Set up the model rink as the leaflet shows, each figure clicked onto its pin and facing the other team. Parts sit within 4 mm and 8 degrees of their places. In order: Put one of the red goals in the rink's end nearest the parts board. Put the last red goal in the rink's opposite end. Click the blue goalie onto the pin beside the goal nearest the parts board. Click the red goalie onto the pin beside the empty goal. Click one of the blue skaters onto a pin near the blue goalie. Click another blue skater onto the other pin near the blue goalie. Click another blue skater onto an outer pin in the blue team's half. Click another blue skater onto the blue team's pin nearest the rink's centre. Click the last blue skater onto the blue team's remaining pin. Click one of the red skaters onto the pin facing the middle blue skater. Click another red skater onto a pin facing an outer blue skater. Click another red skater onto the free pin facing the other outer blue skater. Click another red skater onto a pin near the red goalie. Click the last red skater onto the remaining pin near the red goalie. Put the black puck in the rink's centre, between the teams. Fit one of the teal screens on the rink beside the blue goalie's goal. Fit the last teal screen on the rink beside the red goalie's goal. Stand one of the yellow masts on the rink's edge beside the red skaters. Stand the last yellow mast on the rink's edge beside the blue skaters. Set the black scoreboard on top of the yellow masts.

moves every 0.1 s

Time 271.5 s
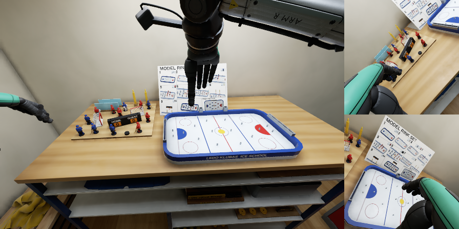C533 R515537336500600500522500598096t515488623i521606624m504606625r487607622l472604602e583514274 L402552314500600500478500402096t515512623i521394624m504394625r487393622l472396602e377560232 E514525

hold
B501502503
B505508512
B510516525
B515525538
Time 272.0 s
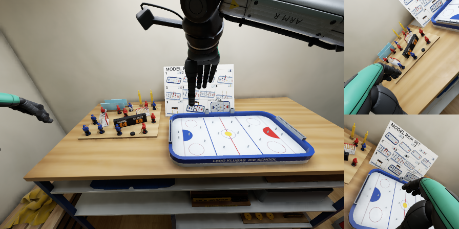C533 R515537336500600500522500598096t515488623i521606624m504606625r487607622l472604602e584514273 L402552314499600501478501402096t515512623i521394624m504394625r487393622l472396602e377561234 E514525

B520533549
B524540560
B526545568
B527549575
B529553579
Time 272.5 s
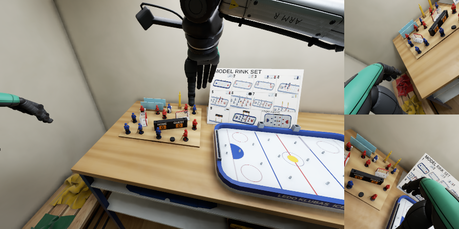C533 R515537336500600500522500598096t515488623i521606624m504606625r487607622l472604602e586514269 L402552314499600500478500402096t515512623i521394624m504394625r487393622l472396602e380560233 E514525

B530555582
B531555582
B530553580
B528550576
B526546570
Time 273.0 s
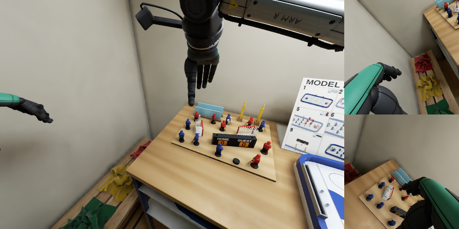C533 R515537336500600500522500598096t515488623i521606624m504606625r487607622l472604602e587514269 L402553313500600500478500402096t515512623i521394624m504394625r487393622l472396602e380560232 E514525

B523541562
B520535553
B516527542
R502499498 B512518529
B507510516
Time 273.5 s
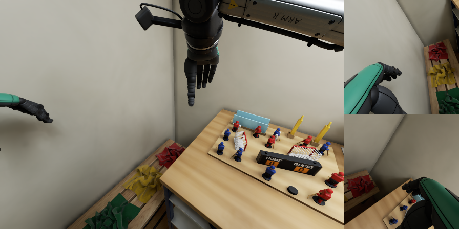C533 R515537336501600500522500598096t515488623i521606624m504606625r487607622l472604602e585514273 L402553314500600500478500402096t515512623i521394624m504394625r487393622l472396602e379560232 E514525

hold
hold
hold
hold
hold
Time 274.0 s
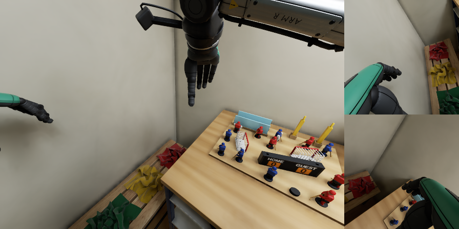C533 R515537336500600500522500598096t515488623i521606624m504606625r487607622l472604602e583514274 L402552314500600500478500402096t515512623i521394624m504394625r487393622l472396602e377561232 E514525

E498500
E483501
E456503
E421505
E388507
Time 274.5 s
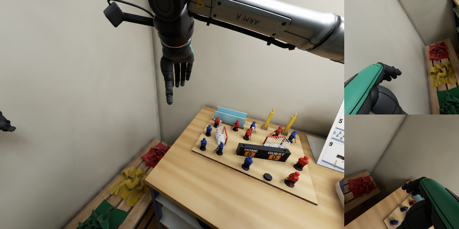C534 R494536336500600500503500600096t515488623i521606624m504606625r487607622l472604602e573513289 L388552294500600500497500400096t515512623i521394624m504394625r487393622l472396602e378560209 E503526

E364508
E354509
E358509
E376508
E406506
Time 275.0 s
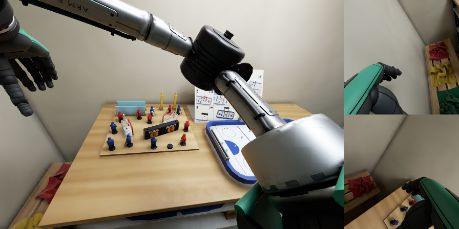C534 R426536306500600500438500579096t515488623i521606624m504606625r487607622l472604602e516513320 L371552205499600500562500421096t515512623i521394624m504394625r487393622l472396602e419560134 E462528

E443504
hold
hold
hold
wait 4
R500500499499500500500
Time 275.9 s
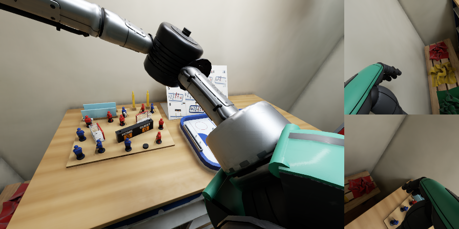C534 R415536294500600500428500569096t515488623i521606624m504606625r487607622l472604602e503513321 L376552186499600500572500431096t515512623i521394624m504394625r487393622l472396602e433560123 E454529

R499502496496500501500
R498504492492500502500e503500502
R498505488488501502500e502501502
R498505483484502502500e503500502
R497506478480502503500e505502504
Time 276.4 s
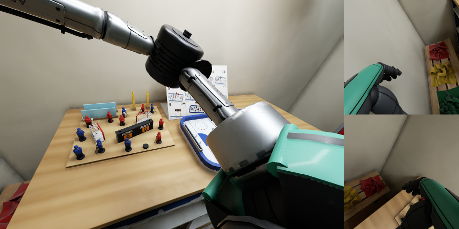C534 R414538289498599484428510569096t515488623i521606624m504606625r487607622l472604602e504514322 L376552187499600500572500431096t515512623i521394624m504394625r487393622l472396602e433560123 E454529

R496506474475503503500e504506505
R496502471471505503500e506507506
R497498467466507502500e507506506
R498493465462510501500e507506507
R497486465457512500500e509506508
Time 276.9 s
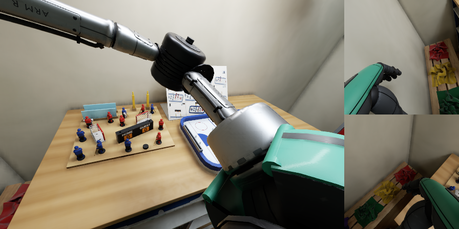C534 R412538272490577437434543562096t515488623i521606624m504606625r487607622l472604602e506517325 L376552187499600500572500431096t515512623i521394624m504394625r487393622l472396602e433560123 E454529

R497479467453514497500e509508508
R495470472450516495500e509509508
R493461479447519492500e510509508
R492456489443520488500e511508508
R490451501440521485500e512508508
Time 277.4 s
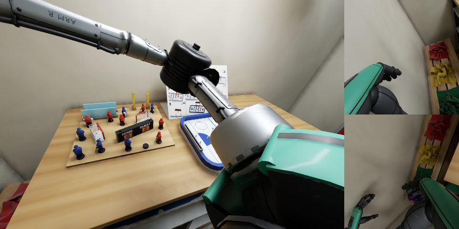C534 R409519257468504405456588518096t515488623i521606624m504606625r487607622l472604602e511520328 L376552186500600500572500431096t515512623i521394624m504394625r487393622l472396602e433560123 E454529

R486450515438522482500e512510508
R483453530436522479500e513510508
R481459544434522476500e514511508
R480470558432522474500e514512508
R481482568430521473500e513511507
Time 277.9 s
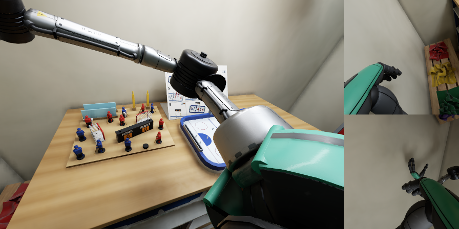C534 R398494276426443464481570431096t515488623i521606624m504606625r487607622l472604602e518524332 L376552186499600500572500431096t515512623i521394624m504394625r487393622l472396602e433560123 E454529

R482496579429522473500e515511507
R486509587427523473500
R492523590427525475500
R500534587430526478500
R509543579435527481500
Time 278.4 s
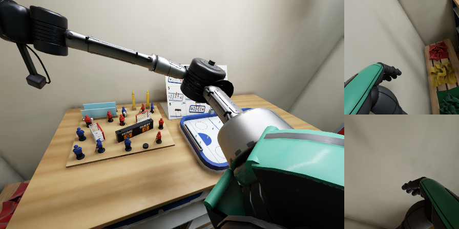C534 R391503321412496547456471415096t515488623i521606624m504606625r487607622l472604602e525529335 L376551186499600500572500431096t515512623i521394624m504394625r487393622l472396602e433560123 E454529

R517548569440527483500e514510504
R524553558443527484500e513507503
R529554547447527486500e514507503
R532554536451526487500e511507502
R534552526455525487500e511506502
